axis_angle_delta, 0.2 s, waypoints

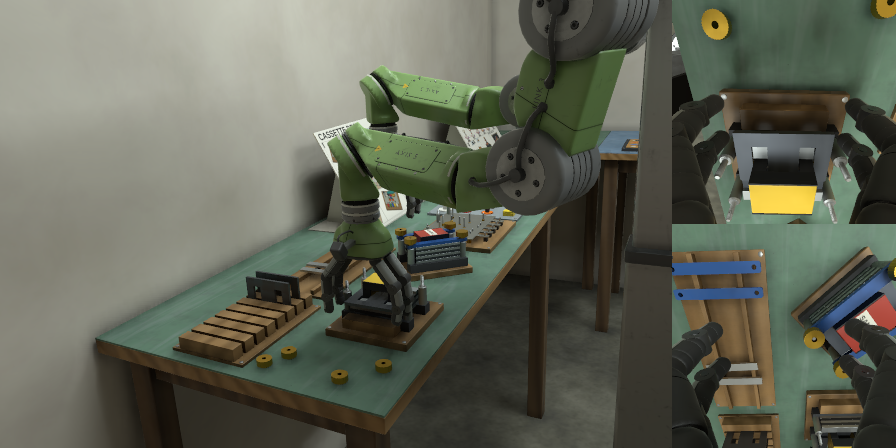R 433 -217 130, 0 0 -100, -100 0 0, 106, tips 18 -61 147, 18 61 147, -18 61 147, -18 -61 147. L 311 120 60, 0 0 -100, 100 0 0, 105, tips 18 61 147, 18 -60 147, -18 -61 147, -18 61 147. Base. Camera -119 898 464, 50 -82 -28, -86 -50 -7

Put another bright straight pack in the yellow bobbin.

right gripper: 10.6; index: 0.0 0.0 0.0; middle: 0.0 0.0 0.0; ring: 0.0 0.0 0.0
left position: 0.0 0.3 1.4; gripper: 10.6; thumb: 0.0 0.0 0.0; index: 0.0 0.0 0.0; middle: 0.0 0.1 0.0; ring: 0.0 0.0 0.0
base: 0.0 0.0 0.0
